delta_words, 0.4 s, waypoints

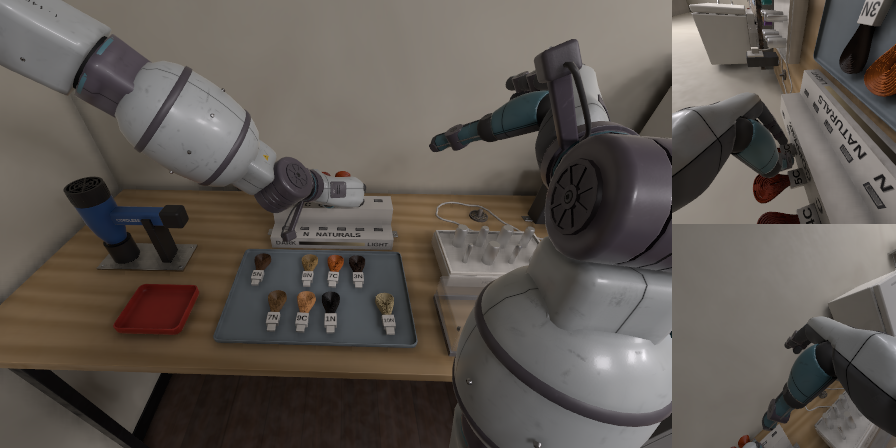R 195 139 402, -36 39 84, 80 -33 50, 119, tips 21 -14 152, 30 130 154, 6 130 155. L 16 430 647, -1 55 84, -100 2 -3, 7, tips 22 -39 153, 23 -78 155, 9 -56 78. Camera 541, 0 63 78, 100 0 0

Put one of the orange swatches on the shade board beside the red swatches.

R away 1 tipaway 0t500500500 L left 2 down 8 away 2 tipnear 1 close 7t502489497i502512497m500500500
